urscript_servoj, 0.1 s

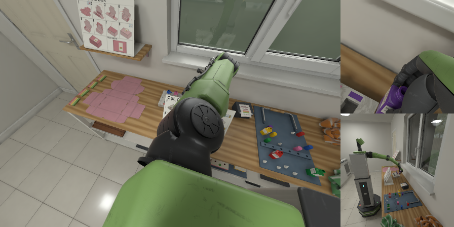R joints -65 75 39 27 160, 87 -782 909, 26 24 -93, 12 -97 -22, 29, tips 15 25 124, 23 68 125, 6 69 125, -10 44 56. Torso joints 798. Base. Head -72 56. Camera 73 -68 1541, 17 -53 -83, -95 -31 0
servoj([-1.1412, 1.3045, 0.6777, 0.4742, 2.7924])
rq_move(179)
set_thumb([0.015, 0.025, 0.124])
set_index([0.023, 0.068, 0.125])
set_middle([0.006, 0.069, 0.125])
set_ring([-0.010, 0.044, 0.056])
set_torso([0.798])
set_base([0.000, 0.000, 0.0000])
set_head([-1.2567, 0.9774])

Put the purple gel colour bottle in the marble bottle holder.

servoj([-1.1398, 1.3024, 0.6752, 0.4760, 2.7906])
rq_move(218)
set_thumb([0.017, 0.044, 0.119])
set_index([0.022, 0.059, 0.123])
set_middle([0.005, 0.059, 0.122])
set_ring([-0.010, 0.043, 0.056])
set_base([0.039, 0.000, -0.0004])
